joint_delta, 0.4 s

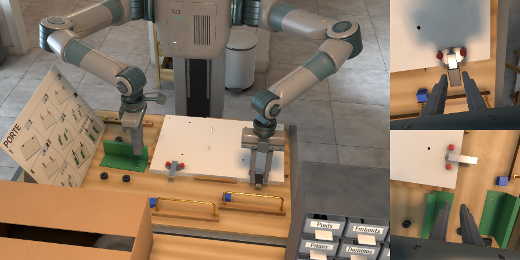R joints 101 24 -101 88 -79 84 -27, 655 -97 926, 0 0 -100, 100 0 0, 21. L joints 105 44 -117 97 -89 67 52, 674 293 864, 16 0 -99, 0 100 0, 32. Torso joints 628. Base. Camera 1726 241 1935, -76 -11 -65, -14 99 -1

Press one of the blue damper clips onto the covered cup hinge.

R500500500499500500499500 L513479515476537534486500 B500500500
